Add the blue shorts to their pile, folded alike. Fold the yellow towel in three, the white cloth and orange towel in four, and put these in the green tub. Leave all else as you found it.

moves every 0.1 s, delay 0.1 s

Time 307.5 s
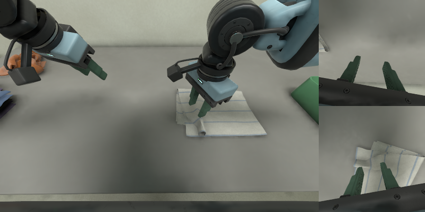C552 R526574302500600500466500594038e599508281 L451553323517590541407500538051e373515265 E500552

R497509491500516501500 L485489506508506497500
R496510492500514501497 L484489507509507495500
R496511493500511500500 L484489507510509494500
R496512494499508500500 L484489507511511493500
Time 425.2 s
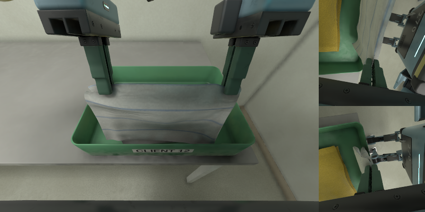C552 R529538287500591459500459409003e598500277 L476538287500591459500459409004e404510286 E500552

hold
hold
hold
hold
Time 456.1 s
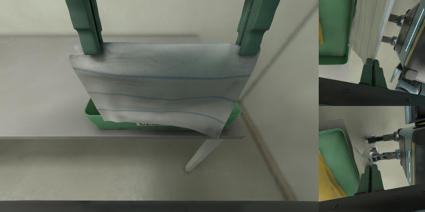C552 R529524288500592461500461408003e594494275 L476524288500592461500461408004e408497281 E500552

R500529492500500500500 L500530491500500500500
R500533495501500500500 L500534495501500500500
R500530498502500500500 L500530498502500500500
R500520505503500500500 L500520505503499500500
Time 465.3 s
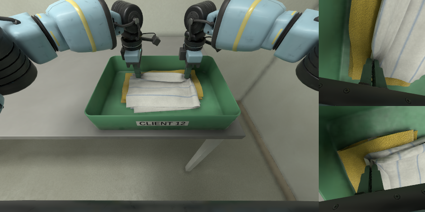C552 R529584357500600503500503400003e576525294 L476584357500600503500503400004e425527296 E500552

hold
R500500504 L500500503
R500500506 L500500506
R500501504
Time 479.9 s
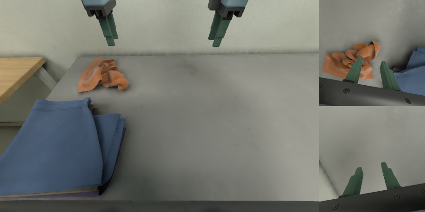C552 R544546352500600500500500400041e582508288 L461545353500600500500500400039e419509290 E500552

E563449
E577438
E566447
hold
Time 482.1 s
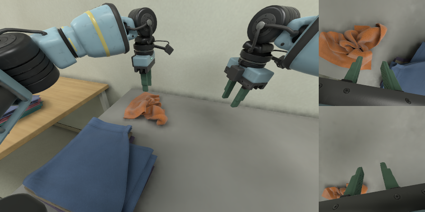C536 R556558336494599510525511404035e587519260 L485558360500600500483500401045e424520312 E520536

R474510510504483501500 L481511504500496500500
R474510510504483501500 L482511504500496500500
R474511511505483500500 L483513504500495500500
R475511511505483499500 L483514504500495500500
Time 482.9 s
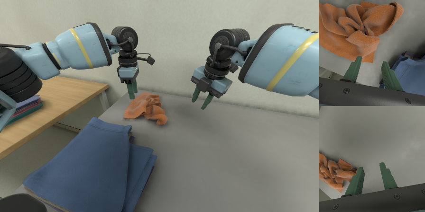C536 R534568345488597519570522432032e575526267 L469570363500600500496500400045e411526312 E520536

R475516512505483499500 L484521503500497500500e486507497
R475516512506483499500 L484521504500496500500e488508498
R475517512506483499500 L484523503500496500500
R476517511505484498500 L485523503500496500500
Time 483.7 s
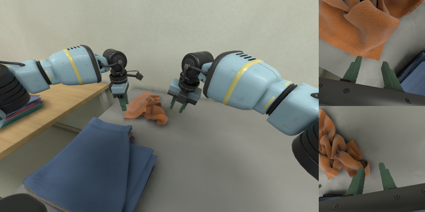C536 R516580353481595524592525471032e561534272 L458587366500600500506500400045e403533310 E520536

hold
hold
L500510501
L500520502
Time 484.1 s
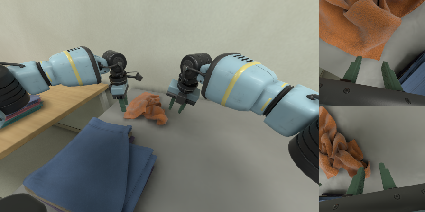C536 R516580353481595525592526471032e562534272 L458588366500600500506500400045e403533311 E520536

L500525502
L500523501
L500515500
hold
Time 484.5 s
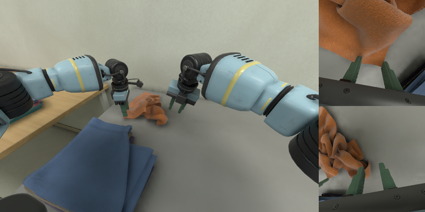C536 R516580353481595525592526471032e562534272 L458597366500600500505500400045e403537311 E520536

L500499500500500500497
hold
hold
L500500500500500500496
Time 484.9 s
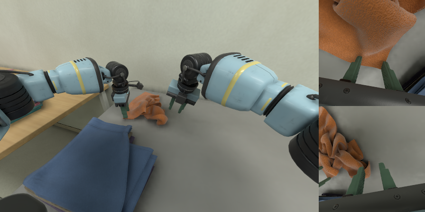C536 R516580353481595525592526471032e562534272 L457597366500600500505500400045e403537311 E520536

L500500500500500500509
hold
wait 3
L500502500
L500503500
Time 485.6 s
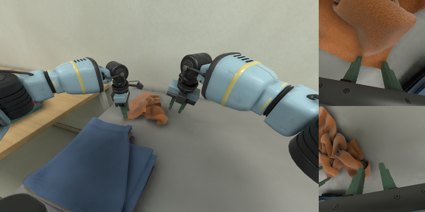C536 R516580353481595525592526471032e562534272 L458597366500600500505500400044e403537311 E520536

L500505500
L500506500
L500505500
L500504500
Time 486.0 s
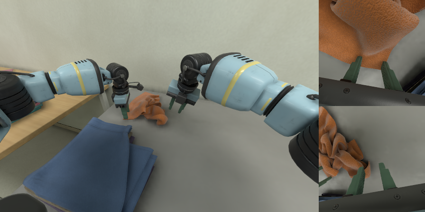C536 R516580353481595525592526471032e562534272 L458599366500600500505500400044e403538311 E520536

hold
hold
L500504500500500500492
hold
hold
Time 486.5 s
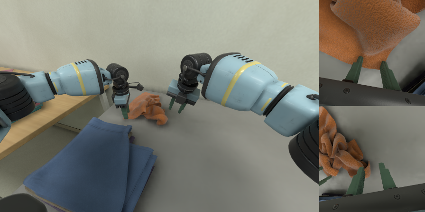C536 R516580353481595525592526471032e562534272 L458599367500600501505501400036e403538311 E520536

hold
L499504500499500500493
hold
hold
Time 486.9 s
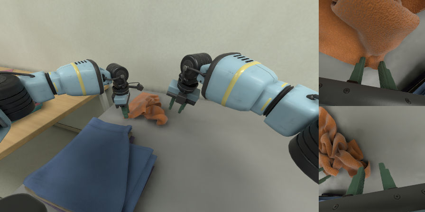C536 R516580353481595525592526471032e562534272 L458599367500600500505500400030e403538311 E520536

L499504499500500500492
hold
L499504500499500501491
hold
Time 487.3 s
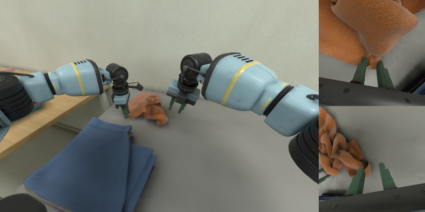C536 R516580353481595525592526471032e562534272 L458599367500600500505500400014e403538311 E520536

hold
hold
L500504499500500500493
L500504499500500500493
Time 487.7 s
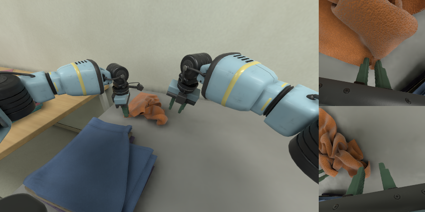C536 R516580353481595525592526471032e562534272 L458599367500600501505501400007e403538311 E520536

hold
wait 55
R509496496501498500500 L500495500500500500500
R519490491502495501500 L500485501501501500500
R529484485504492502500 L502472502503502499500
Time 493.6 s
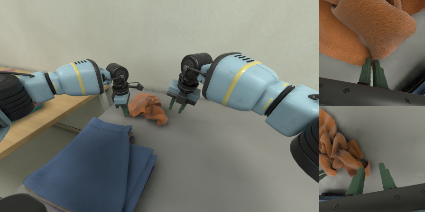C536 R520578351480595525593527475032e568533270 L458596367500600501505501400006e402537311 E520536

R535482481505489502500 L504464502504502499500
R537482479505488502500 L506461502505502499500e500482497
R537483479504488502500 L507461502505502499500e501482497
R535485479504489503500 L507461501504503499500e502483497
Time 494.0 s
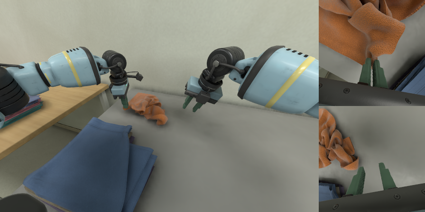C536 R533572344474592528595530490032e590531262 L459582368502600507502507400006e402530310 E520536

R534486480505489502500 L507462501504503498500e502484497
R534489479507489501500 L509461501506503497500
R534490478510490500500e540501468 L509461500507503497500
R535491477513492499500 L512461499508503496500
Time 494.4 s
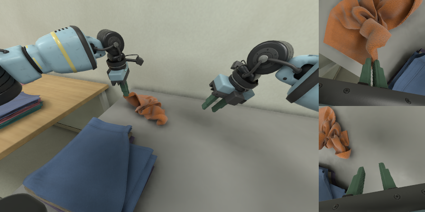C536 R549566334466588533594532511032e607532250 L463563368507598516498516401006e402523308 E520536

R535491476514493498500 L516461499509503495500
R535492476515493497500 L519461498509504494500
R535493476515492497500 L521461497509504494500
R534494475515492497500 L523461496510504495500
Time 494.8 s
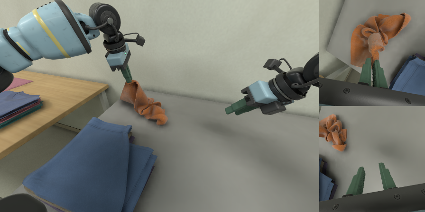C536 R564562323465580548593524528032e622535232 L471546367516595528495529405006e403518307 E520536

R533494475515493497500 L525461495510504495500e507483496
R531494477515493497500 L526461494509504494500
R528495478515492498500 L527462494509504494500e510490499
R525496480515492498500 L527463494510504494500e512494502
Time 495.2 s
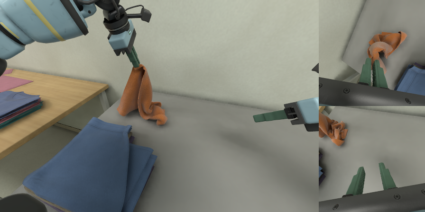C536 R576560314462570560590513541032e631541212 L481532365524589538492541409006e407512306 E520536

R521498483514493498500 L527464493510503494500e512493501
R516499486513493498500 L525464492509503495500e514494502
R512500488511493500500 L524464492508503495500e516494502
R510500490508494502500 L525465491508503495500
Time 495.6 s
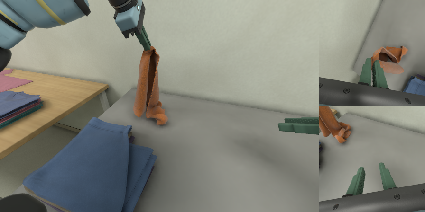C536 R585559306456557570585501553032e634545197 L494514361534580550492555417006e413510306 E520536

R509501491505494504500 L525466490508502495500e517490499
R509500491504494504500 L525465488508502496500e519492500
R509500491504494504500 L525467488508502496500
R508500491504494504500 L525467487508502496500
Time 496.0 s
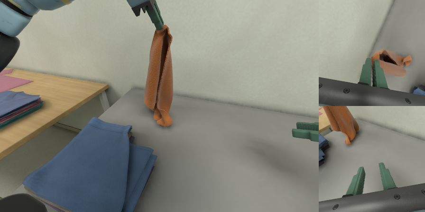C536 R588559303448550570581501559032e635547190 L503501357540572556493564423006e421505306 E520536

R507500492504494504500 L525467486508501495500e522491498
R506500492504494504500 L525466484508501495500e522492497
R505501493504494504500 L526469484507502496500e524493497
R505500493505494504500 L526467482508502496500e524491495
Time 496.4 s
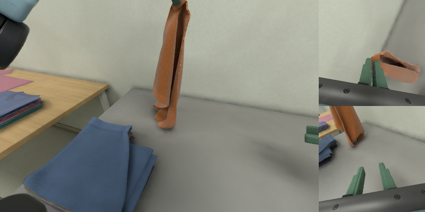C536 R591559299438541567574502567032e634548186 L515485350547561564496573432005e430501304 E520536

R505500494505494504500 L526468482508502495500
R504500495504494504500 L526468481508502495500e523491493
R503500496504494504500 L526469480508502496500e526491492
R502500497504494504500 L528471479508502496500e526490490
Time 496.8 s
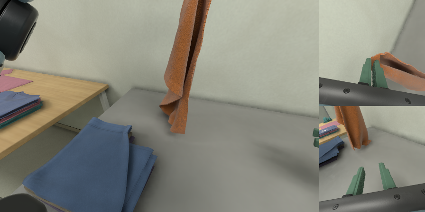C536 R593559297431534564569501573032e634550185 L525473342552552568499580440005e441497301 E520536

R502500498504495504500 L527471479508501496500e525492489
R501500498504496503500 L521476483506501496500e522494491
R500500499503497502500 L514484488504501497495
L507492495
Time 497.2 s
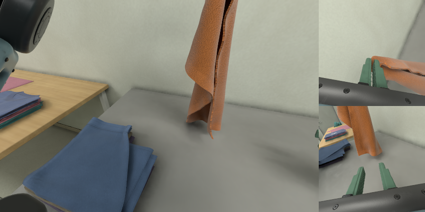C536 R594559296425526561563500577032e634552186 L536462334556542571502585448005e450494297 E520536

hold
L500500500
hold
hold
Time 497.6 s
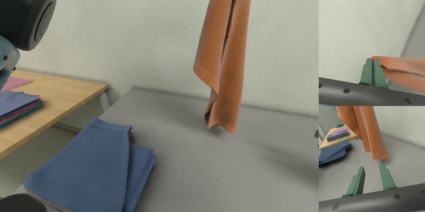C536 R594559296425526561563500578032e634552186 L537461333556541571502586449004e450493296 E520536

hold
hold
E499499
E486489
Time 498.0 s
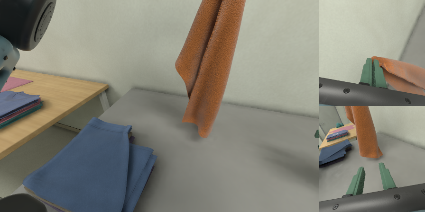C536 R594559296425526561563500578032e634552186 L537461333556541572502586449004e450493296 E520535

E460469
E434450
L500500500501500500500 E424441
E437451
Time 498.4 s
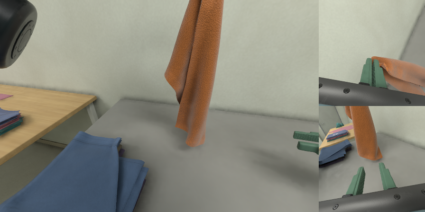C526 R577563314414526543545500589032e640556215 L513465338540541582513586451004e436497284 E508526

hold
hold
hold
hold
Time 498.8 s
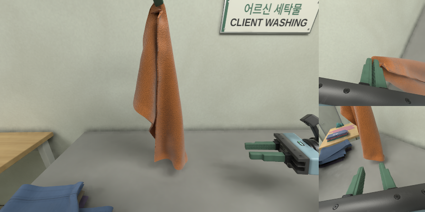C520 R565565323409526532533500594032e640558233 L498468339529541587519586453004e430500275 E500520

hold
hold
hold
hold
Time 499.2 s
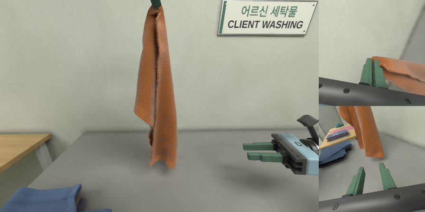C520 R565565323409526532533500594032e640558233 L498468339529541587520586453004e429500275 E500520

hold
hold
hold
hold
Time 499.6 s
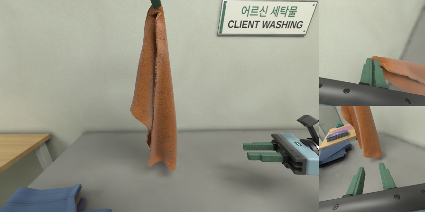C520 R565565323409526532533500594032e640558233 L498468339529541587520586453004e429500275 E500520

hold
hold
hold
hold
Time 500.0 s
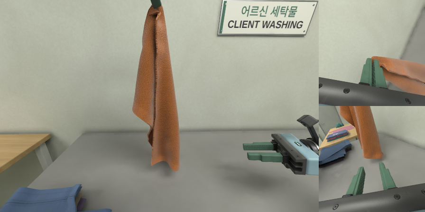C520 R565565323409526532533500594032e640558233 L498468339529541587520586453004e429500275 E500520

hold
hold
hold
hold
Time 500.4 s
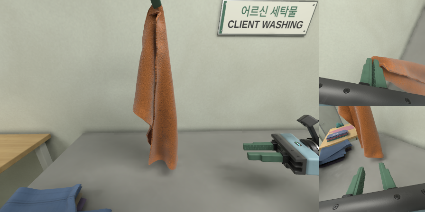C520 R565565323409526532533500594032e640558233 L498468339529541587520586453004e429500275 E500520

hold
hold
hold
hold
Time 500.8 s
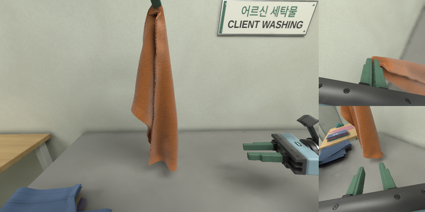C520 R565565323409526532533500594032e640558233 L498468339529541587520586453004e429500275 E500520

hold
hold
hold
hold
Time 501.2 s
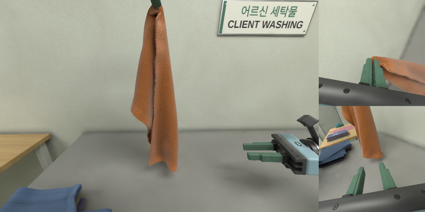C520 R565565323409526532533500594032e640558233 L498468339529541587520586453004e429500275 E500520

hold
hold
hold
hold
